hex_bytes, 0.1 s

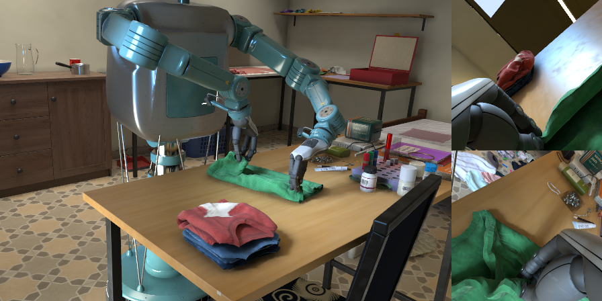R 56 371 1201, -19 97 -17, 71 25 66, 0, tips 10 45 122, 20 53 125, 4 58 126. L 203 400 1064, -16 96 -21, 59 27 76, 0, tips 15 -38 125, 21 -48 125, 6 -48 126. Base. Camera 440, 1 28 96, 100 -4 0

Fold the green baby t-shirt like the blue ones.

8048467FC801820833FFF8008008008008008008008008007FF80F7FC8258137F7FFF800800800800800800800800800800800800
